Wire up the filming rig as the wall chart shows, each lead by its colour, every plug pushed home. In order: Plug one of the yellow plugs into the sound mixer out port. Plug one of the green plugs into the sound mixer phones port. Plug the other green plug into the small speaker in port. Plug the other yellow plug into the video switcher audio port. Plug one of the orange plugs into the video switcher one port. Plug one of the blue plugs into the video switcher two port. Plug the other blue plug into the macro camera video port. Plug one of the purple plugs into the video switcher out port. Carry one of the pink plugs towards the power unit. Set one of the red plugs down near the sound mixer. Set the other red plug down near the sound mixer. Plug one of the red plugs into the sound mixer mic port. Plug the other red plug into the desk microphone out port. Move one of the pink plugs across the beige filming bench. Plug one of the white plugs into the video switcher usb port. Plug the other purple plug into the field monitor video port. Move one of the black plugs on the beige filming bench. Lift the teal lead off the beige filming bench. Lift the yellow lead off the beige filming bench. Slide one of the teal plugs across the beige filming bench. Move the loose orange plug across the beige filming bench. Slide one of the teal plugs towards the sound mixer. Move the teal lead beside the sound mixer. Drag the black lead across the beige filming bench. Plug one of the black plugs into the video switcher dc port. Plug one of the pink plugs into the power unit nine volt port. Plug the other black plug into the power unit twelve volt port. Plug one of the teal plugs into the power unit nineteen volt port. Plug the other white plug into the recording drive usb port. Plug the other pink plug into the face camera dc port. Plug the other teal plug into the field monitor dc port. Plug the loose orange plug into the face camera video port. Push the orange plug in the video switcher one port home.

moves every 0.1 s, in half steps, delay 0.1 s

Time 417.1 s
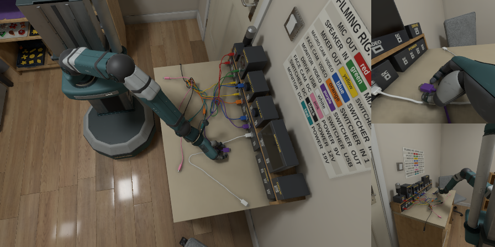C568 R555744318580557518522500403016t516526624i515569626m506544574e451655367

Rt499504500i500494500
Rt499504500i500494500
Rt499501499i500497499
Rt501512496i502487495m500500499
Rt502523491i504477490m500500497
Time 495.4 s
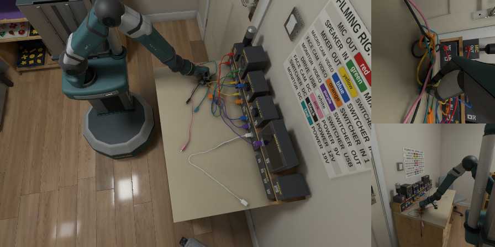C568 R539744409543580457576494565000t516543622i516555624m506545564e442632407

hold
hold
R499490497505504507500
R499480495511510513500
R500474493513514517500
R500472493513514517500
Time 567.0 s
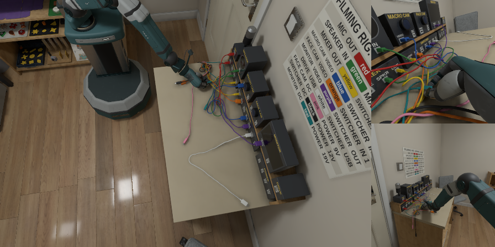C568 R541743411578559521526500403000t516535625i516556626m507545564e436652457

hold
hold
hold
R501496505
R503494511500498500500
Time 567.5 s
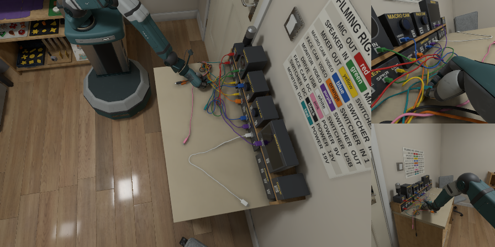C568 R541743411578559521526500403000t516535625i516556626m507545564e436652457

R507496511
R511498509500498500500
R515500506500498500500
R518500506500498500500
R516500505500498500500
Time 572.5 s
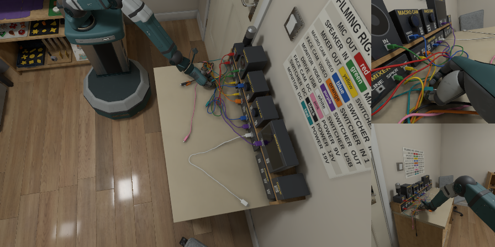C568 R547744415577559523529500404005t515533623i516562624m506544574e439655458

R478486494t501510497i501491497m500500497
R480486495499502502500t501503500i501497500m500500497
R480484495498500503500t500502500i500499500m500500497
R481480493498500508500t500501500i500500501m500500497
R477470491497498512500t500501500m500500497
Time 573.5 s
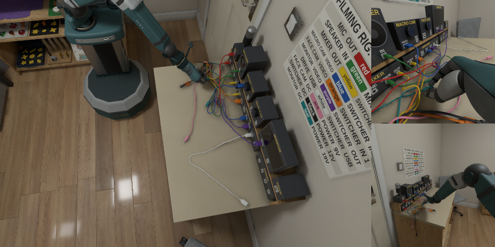C568 R536732411568570522530500405002t515535624i516560625m506544568e429642459

Rm500500503
hold
Ri500500501m500500502
hold
Rt500496500i500502500
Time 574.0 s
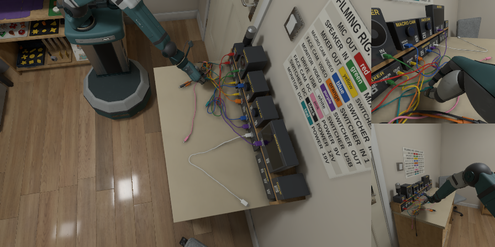C568 R536731411567571522531500405002t515535624i516560625m507543572e429641459

Rt500495500i500503500m500500502
hold
hold
hold
hold
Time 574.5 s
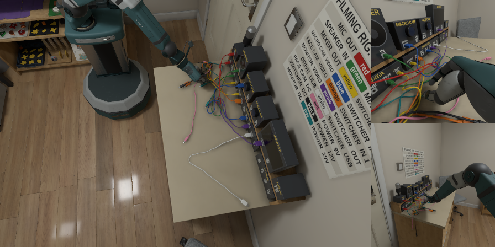C568 R536731411567571522531500405008t515531624i516563626m507544574e429641459

hold
hold
hold
hold
hold
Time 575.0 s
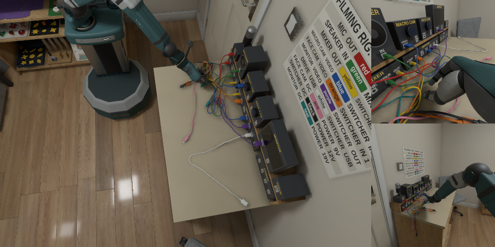C568 R536731411567571522531500405008t515531624i516563626m507544574e429641459

hold
hold
hold
hold
R486520492501506491500t500499500i499501500
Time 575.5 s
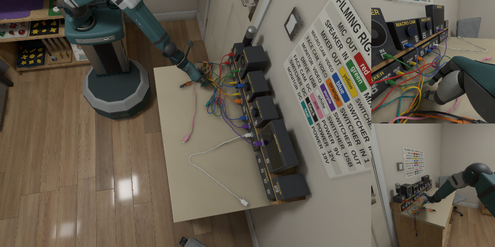C568 R536731411567571522531500405008t515531624i516563626m507544574e429641459

R476540486503512483500
R471552486504512481500
R479552488505510484500i500501500
R491544495503506490500
R501534498
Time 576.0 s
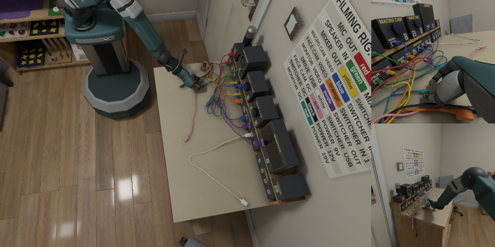C568 R531742408577561518523500403009t515530624i515564626m507544574e431646456

R503518499
hold
R500502500500500500500
Rt499499500
hold
Rt499505500i500495500
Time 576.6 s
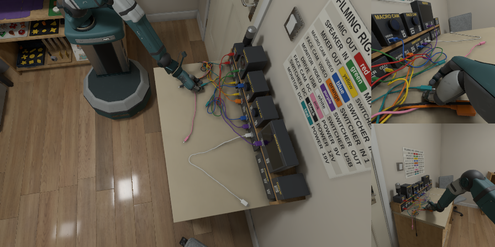C568 R531744408578560518522500403009t516530624i515564625m507544574e433649455

hold
Ri500494500
Rt499505500i501494500
Rt499505500i501494500
Rt499501499i500497499
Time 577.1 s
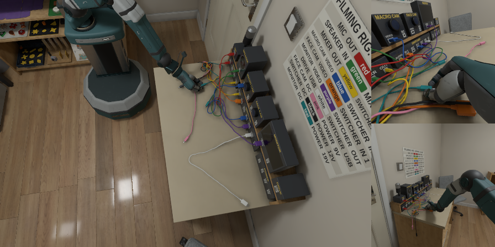C568 R531744408578560518522500403002t516534625i516559626m507544574e433649455

Rt500509497i502489496m500500499
Rt501518493i504481492m500500497
R500502500t502525490i505476489
Rm500500497
Ri502476488m500500497
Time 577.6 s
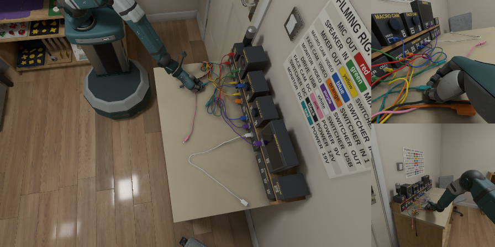C568 R531745408578560518522500403000t517536624i519556626m507544572e433649455

Rm500500497
Rm500500497
R505496503
R511494509500498500500m500500497
R516492509t501522492i504479491m500500497
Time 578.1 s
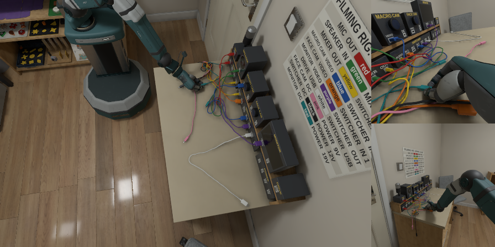C568 R532744409578560518523500403000t516536624i516555625m507544567e433649455

R516494509499498497500t500514495i502486495m500500497
R516496509t500511496i502489496m500500497
R515498511501498498500m500501498
hold
hold
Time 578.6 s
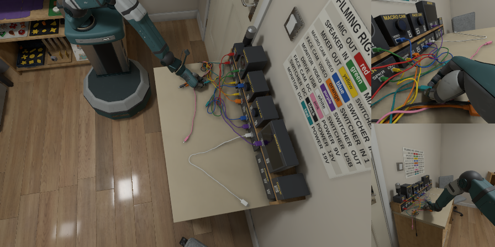C568 R536743411578559520525500403000t516535624i516556626m507545563e434649457

R500500500
hold
hold
hold
R506500501
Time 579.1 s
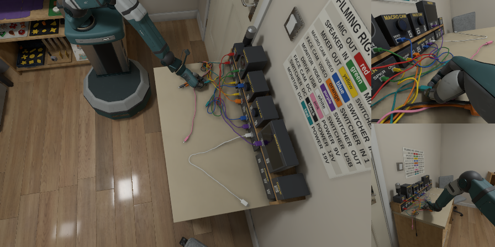C568 R536743411578559520525500403000t516535624i516556625m507545563e434650457

R512500503
R516500505500498500500
R513498505
R513498505
R514498504500498500500
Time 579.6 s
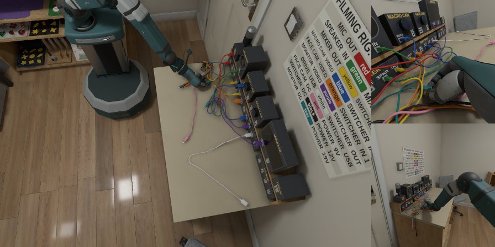C568 R539743412578559521526500403000t516535624i516556625m507545563e435651457

R516500505
R515498506500498500500
R513500505
R513500505498498499500
R513498505
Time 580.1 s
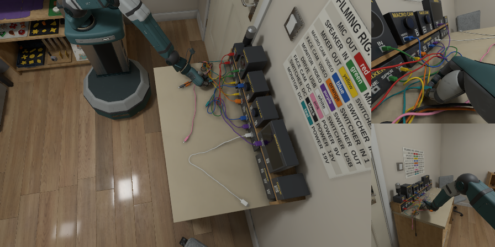C568 R543743413578559522527500404000t516535624i516556625m507545563e437652458

R513498505500498500500
R510498503
hold
hold
hold
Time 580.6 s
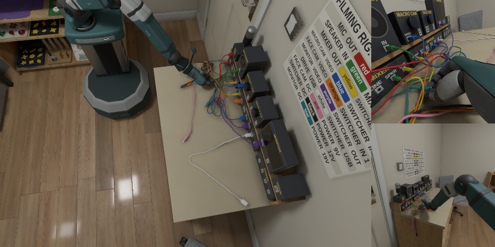C568 R545743414577559523528500404000t516535624i516556625m507545563e438654458

hold
hold
hold
hold
hold
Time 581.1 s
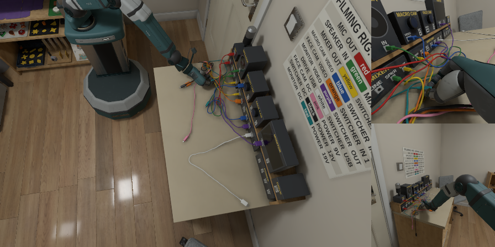C568 R545743414577559523528500404000t516535624i516556625m507545563e438654458

hold
hold
hold
hold
hold
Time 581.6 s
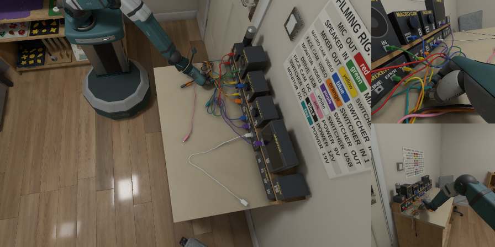C568 R545743414577559523528500404000t516535624i516556625m507545563e438654458

hold
R500504500
R503506499
hold
R502502501
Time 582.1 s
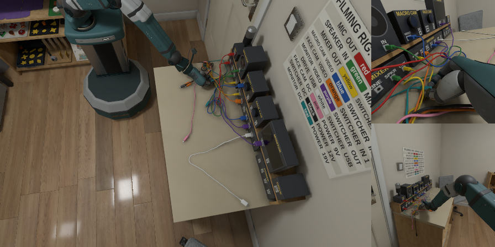C568 R546744414577559523528500404000t516535624i516556625m507545563e438654458

hold
hold
hold
hold
Rt500509497i501492497m500500501
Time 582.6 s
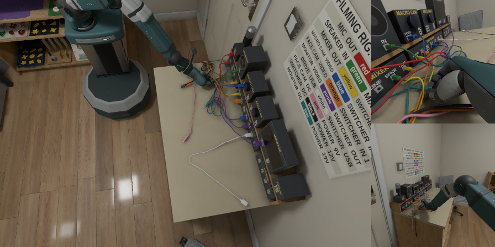C568 R546744415577559523528500404000t516535624i516556625m507545563e438654458

Rt500502499i500500499m500500502
Rt499497500i499506500m500499506
Rt499496500i499507500m499499510
Rt500495500i499507500
Ri499506500
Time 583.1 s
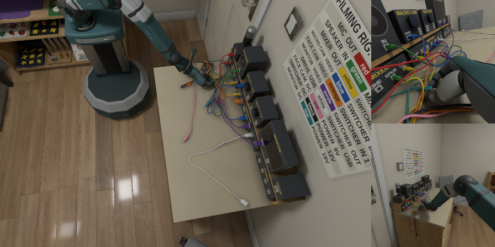C568 R546744415577559523528500404005t515532624i515561625m506544571e438654458

Rm500500502
Rt500498501
Rt500501500i500499500
Rt501506499i501494499m500500498
Rt501511497i502490497m500500497
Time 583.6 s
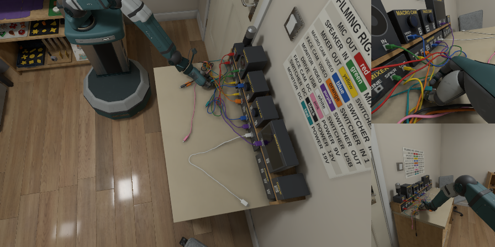C568 R546744414577559523528500404009t515530624i515564625m506544574e438654458

Rt501510497i501491497m500500497
Rt500505499i500496499m500500497
Rt500501500i500500501m500500497
Rm500500497
Rm500500497
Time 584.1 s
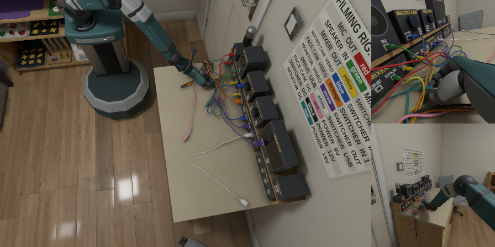C568 R546744415577559523528500404001t515535623i516559624m506544570e438654458

Rt500501500m500500497
Rt500500501i499500500m500500499
Ri499501500m500500501
Rm500500503
hold
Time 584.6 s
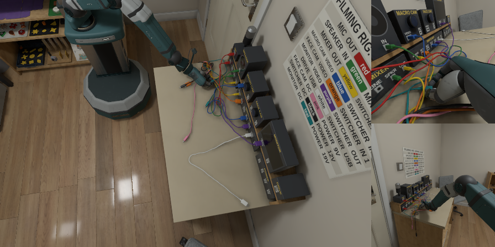C568 R546744415577559523528500404002t515535624i516560625m506544568e438654458

Rt500499500m500500502
Rt500497500i500502500m500500502
Rt500494500i500504501m500499503
Rt500494500i499505501m500499504
Rt500494500m500500502
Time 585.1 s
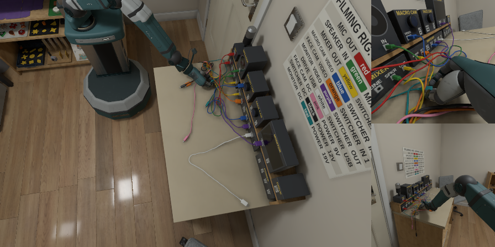C568 R546744415577559523528500404007t515531624i516563625m506543572e438654458

Rm500501502
Ri500501500
Rt500498501
Rt501498501
hold
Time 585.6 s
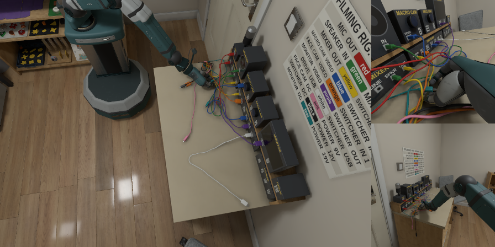C568 R546744414577559523528500404013t515527624i515565626m506544574e438655458

Rt501499500
hold
hold
Rt501500500
Rt500501500
R497498498
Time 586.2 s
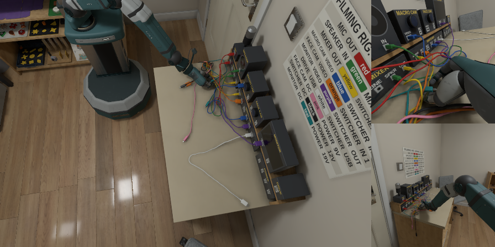C568 R546744414577559523528500404013t516527625i515565626m506544574e438654458

R488498497
R481496496500502500500
R480494495
R480494495500502500500
R480494495500502500500
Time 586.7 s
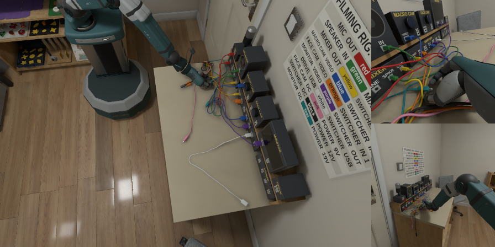C568 R543743414578559522527500404012t516528624i515566626m506544574e437652458

R480494495500502500500t499500500
R481488496500502500500
R481484496500502500500
R481478496500502500500
R481472496499500502500
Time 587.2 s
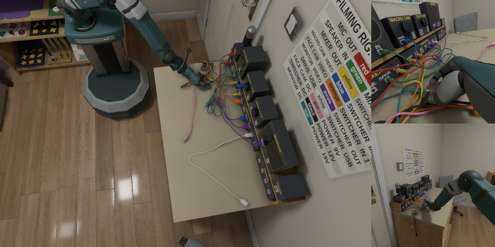C568 R538741412578559521526500403012t515528624i515566626m506544574e434648458

R482464499496496511500
R487458502490490524500
R498454508485478542500
R506456510482470550500
R507466511485470542500
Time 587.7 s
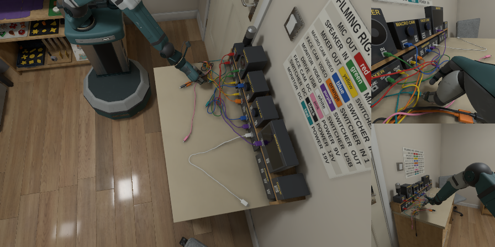C568 R534732413566572522533498406012t515528624i515566626m506544574e428640460

R505478507490478529500
R502490504
R502496501500496504500
hold
R500500500500500500500
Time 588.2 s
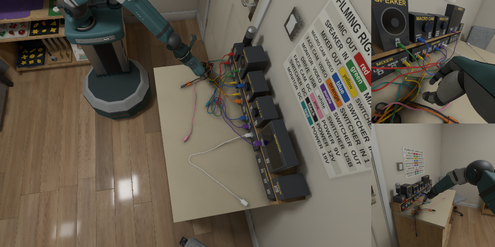C568 R534727414544587524548500412012t515528624i515566626m506544574e427639461

R502498508496494502500t500502499i500497499
R510496527488480512500t501506498i501493498m500500498
R519492551479462520500t500502500i500498500m500499500
R528490574468444527500t501506499i501495499m500500499
R533488591462430533500t501510497i501491497m500500497
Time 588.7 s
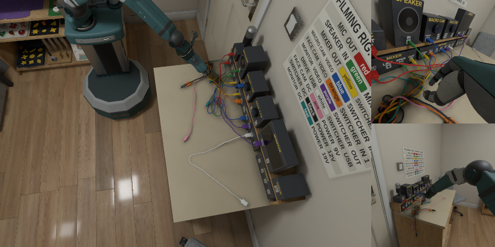C568 R536727419534592522560497420006t515532623i516561624m507544573e428639463

R534490596459424534500t500498501i500502501m500500501
R536492593458422529500
R539496581452422518500i499507502m500500502
R541504568448422509500
R543508557444424500500
